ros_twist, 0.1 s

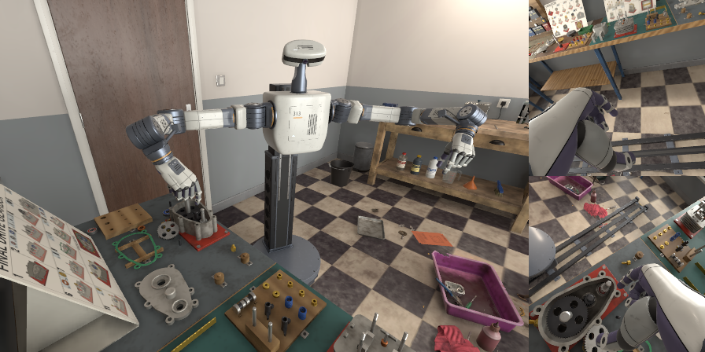R 395 -559 1002, -33 -7 -94, 62 74 -27, 52, tips 15 1 124, 16 93 125, 6 44 74, -10 40 66, -21 39 60. L 532 380 1025, -19 -24 -95, -77 64 -1, 41, tips 15 -8 124, 15 -85 126, 7 -44 74, -10 -40 66, -22 -39 60. Base. Camera 1119 -567 1379, -85 32 -41, 35 94 1

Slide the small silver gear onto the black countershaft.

right_twist: {linear: {x: -0.049, y: -0.156, z: -0.146}, angular: {x: -0.02, y: 0.13, z: -0.18}}
right_gripper: {position: 0.053}
right_thumb: {thumb_x: 0.000, thumb_y: 0.000, thumb_z: 0.000}
right_index: {index_x: 0.000, index_y: 0.000, index_z: 0.000}
right_middle: {middle_x: 0.000, middle_y: 0.000, middle_z: 0.000}
right_ring: {ring_x: 0.000, ring_y: 0.000, ring_z: 0.000}
right_little: {little_x: 0.000, little_y: 0.000, little_z: 0.000}
left_twist: {linear: {x: 0.000, y: 0.000, z: 0.000}, angular: {x: 0.00, y: 0.00, z: 0.00}}
left_gripper: {position: 0.041}
left_thumb: {thumb_x: 0.000, thumb_y: 0.000, thumb_z: 0.000}
left_index: {index_x: 0.000, index_y: 0.000, index_z: 0.000}
left_middle: {middle_x: 0.000, middle_y: 0.000, middle_z: 0.000}
left_ring: {ring_x: 0.000, ring_y: 0.000, ring_z: 0.000}
left_little: {little_x: 0.000, little_y: 0.000, little_z: 0.000}
cmd_vel: {linear: {x: 0.000, y: 0.000}, angular: {z: 0.00}}
